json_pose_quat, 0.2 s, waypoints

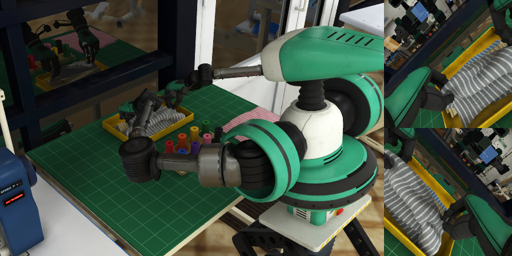R 688 -82 856, 17 0 -99, 95 26 16, 0, tips 14 41 123, 23 53 125, 6 53 124, -10 43 56, -22 42 51. L 684 108 855, 17 0 -99, -98 10 -17, 0, tips 16 -41 123, 24 -57 125, 5 -56 125, -10 -43 56, -22 -41 51. Base. Camera -408 889 1764, 58 -58 -57, -68 -73 4
{"right": {"position": [0.688, -0.082, 0.856], "rotation": [0.067, 0.604, 0.792, 0.052], "gripper": 0.000, "thumb": [0.014, 0.041, 0.123], "index": [0.023, 0.053, 0.125], "middle": [0.006, 0.053, 0.124], "ring": [-0.010, 0.043, 0.056], "little": [-0.022, 0.042, 0.051]}, "left": {"position": [0.684, 0.108, 0.855], "rotation": [0.062, -0.670, 0.738, -0.058], "gripper": 0.000, "thumb": [0.016, -0.041, 0.123], "index": [0.024, -0.057, 0.125], "middle": [0.005, -0.056, 0.125], "ring": [-0.010, -0.043, 0.056], "little": [-0.022, -0.041, 0.051]}, "base": [0.000, 0.000, 0.000]}

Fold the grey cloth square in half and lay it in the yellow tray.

{"right": {"position": [0.693, -0.082, 0.851], "rotation": [0.068, 0.605, 0.792, 0.052], "thumb": [0.017, 0.058, 0.116], "index": [0.022, 0.045, 0.122], "middle": [0.006, 0.045, 0.120], "little": [-0.021, 0.041, 0.052]}, "left": {"position": [0.690, 0.108, 0.851], "thumb": [0.018, -0.059, 0.116], "index": [0.022, -0.047, 0.121], "middle": [0.005, -0.046, 0.120], "ring": [-0.011, -0.042, 0.057], "little": [-0.021, -0.041, 0.052]}}
